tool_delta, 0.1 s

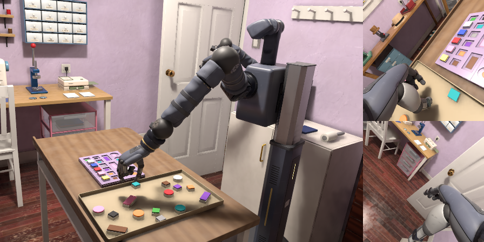R 186 303 1963, 0 100 0, -74 0 68, 96, tips 15 -12 123, 21 106 124, 4 106 125, -13 107 122, -28 104 102. L -141 546 1002, 0 100 0, 98 0 20, 20, tips 15 -23 124, 15 -71 126, 7 -44 74, -10 -40 66, -22 -39 59. Camera 616, 2 30 95, 100 -8 0

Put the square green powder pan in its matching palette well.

R500500500500500500500 L455529503500500510501t500500500i500500500m500500500r500500500l501499500
